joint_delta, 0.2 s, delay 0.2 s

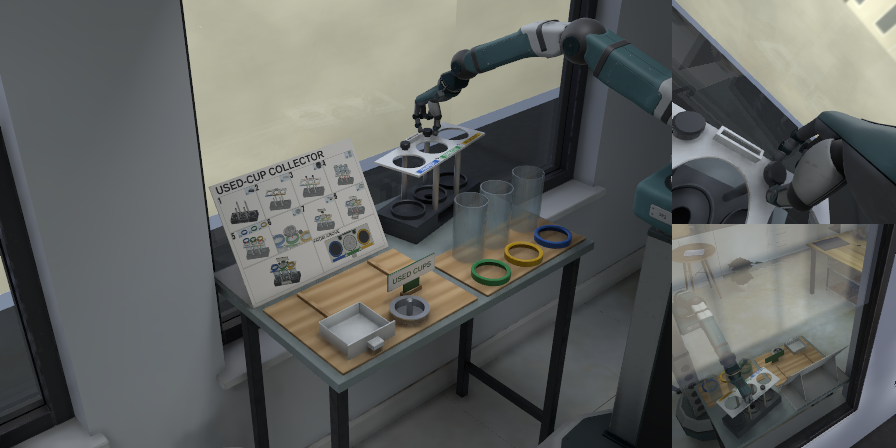R joints 94 62 56 26 0, 26 -760 225, 0 0 -100, -6 -100 0, 16, tips 8 24 125, 22 66 126, 7 44 69. Torso joints 734. Base. Camera 1557 540 1077, -58 -64 -50, -73 68 -3

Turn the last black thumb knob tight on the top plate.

R500500500500500484t500519499i502481496m500500499 B500500500
